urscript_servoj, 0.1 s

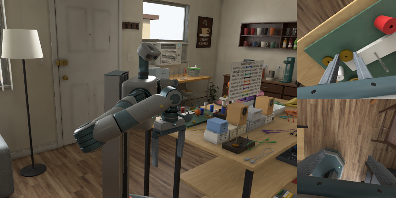R joints 113 104 -84 130 104 -115 68, 282 -543 235, 0 -1 -100, -63 -78 0, 128. L joints 102 122 -102 96 -80 88 -87, 200 727 61, 14 -25 -96, 88 48 0, 40. Torso joints 655. Base. Camera 376 -1464 712, -19 95 -24, 98 20 3
servoj([1.9635, 1.8142, -1.4655, 2.2768, 1.8227, -1.9992, 1.1920]) # right
rq_move(0) # right
servoj([1.7852, 2.1351, -1.7886, 1.6821, -1.3996, 1.5307, -1.5182]) # left
rq_move(175) # left
set_torso([0.655])
set_base([0.000, 0.000, 0.0000])

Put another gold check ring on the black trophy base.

servoj([1.9611, 1.8173, -1.4711, 2.2790, 1.8176, -1.9930, 1.1894]) # right
servoj([1.8050, 2.0668, -1.7729, 1.8402, -1.3947, 1.5069, -1.2388]) # left
rq_move(195) # left
set_torso([0.658])
set_base([0.000, 0.000, 0.0002])
